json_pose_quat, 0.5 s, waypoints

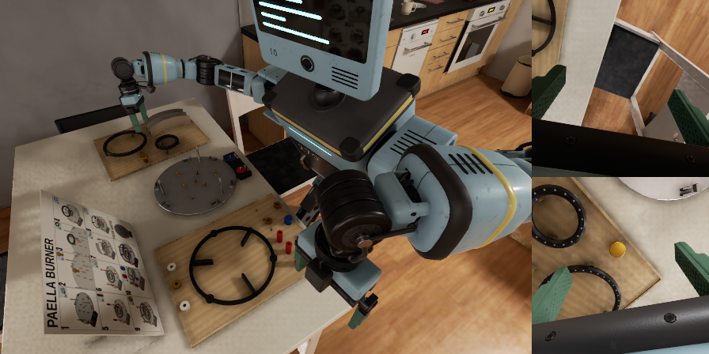R 470 -620 196, 5 18 -98, 50 85 18, 110. L 465 336 354, 0 0 -100, 0 100 0, 110. Base. Camera 666 440 815, -44 -57 -70, -79 62 -1
{"right": {"position": [0.470, -0.620, 0.196], "rotation": [0.000, -0.260, -0.961, -0.094], "gripper": 0.110}, "left": {"position": [0.465, 0.336, 0.354], "rotation": [0.000, -0.001, 1.000, 0.000], "gripper": 0.110}, "base": [0.000, 0.000, 0.000]}

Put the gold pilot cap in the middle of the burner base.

{"right": {"position": [0.511, -0.626, 0.243], "rotation": [-0.003, -0.259, -0.966, -0.001]}}
